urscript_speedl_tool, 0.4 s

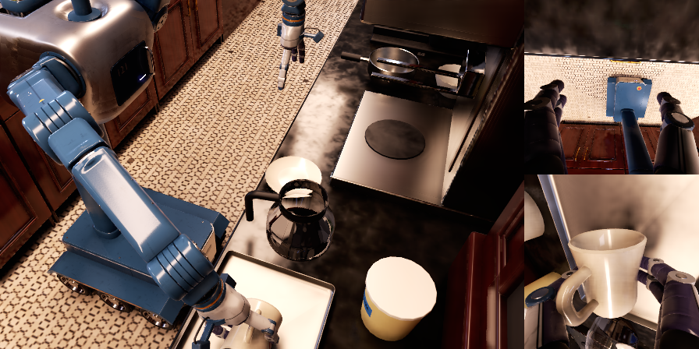R -16 734 313, 41 91 -2, -86 39 32, 68, tips 0 -45 145, 12 40 147, -12 40 147. L 85 659 1044, 0 100 0, -37 0 -93, 126, tips 0 75 145, 12 -74 147, -12 -74 147. Camera 785, 1 72 69, 100 -1 0

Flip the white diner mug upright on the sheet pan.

speedl(in_tool([-0.021, -0.023, -0.068, 0.16, -0.03, -0.36]), a=5) # right
rq_move(149) # right
set_thumb([0.000, 0.000, 0.000]) # right
set_index([0.000, 0.000, 0.000]) # right
set_middle([0.000, 0.000, 0.000]) # right
speedl(in_tool([-0.001, -0.001, 0.000, 0.00, 0.00, 0.00]), a=5) # left
rq_move(0) # left
set_thumb([0.000, 0.000, 0.000]) # left
set_index([0.000, 0.000, 0.000]) # left
set_middle([0.000, 0.000, 0.000]) # left
